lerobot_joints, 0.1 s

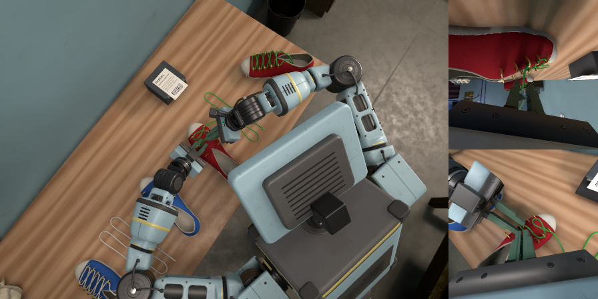R joints 131 25 -91 103 90 -51 21, 532 54 135, 23 59 -77, 88 -47 -10, 3. L joints 130 53 -101 112 114 -32 136, 535 93 110, 24 -78 -58, 97 12 23, 14. Torso joints 312. Base. Camera 321 182 1175, 14 -13 -98, -64 -77 1
{"right_j1.pos": 131.4, "right_j2.pos": 24.9, "right_j3.pos": -91.2, "right_j4.pos": 103.2, "right_j5.pos": 89.7, "right_j6.pos": -51.5, "right_j7.pos": 21.3, "right_grip.pos": 2, "left_j1.pos": 129.8, "left_j2.pos": 53.1, "left_j3.pos": -100.6, "left_j4.pos": 112.4, "left_j5.pos": 113.7, "left_j6.pos": -32.0, "left_j7.pos": 136.0, "left_grip.pos": 13, "t1.pos": 311.5, "forward.pos": 0.0, "left.pos": 0.0, "turn_left.pos": 0.0}

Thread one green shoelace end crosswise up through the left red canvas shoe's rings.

{"right_j1.pos": 131.3, "right_j2.pos": 24.8, "right_j3.pos": -91.2, "right_j4.pos": 103.1, "right_j5.pos": 89.7, "right_j6.pos": -51.5, "right_j7.pos": 21.3, "right_grip.pos": 0, "left_j1.pos": 131.2, "left_j2.pos": 52.5, "left_j3.pos": -103.4, "left_j4.pos": 114.0, "left_j5.pos": 108.3, "left_j6.pos": -28.0, "left_j7.pos": 143.3, "left_grip.pos": 13, "t1.pos": 311.5, "forward.pos": 0.0, "left.pos": -0.2, "turn_left.pos": 0.0}
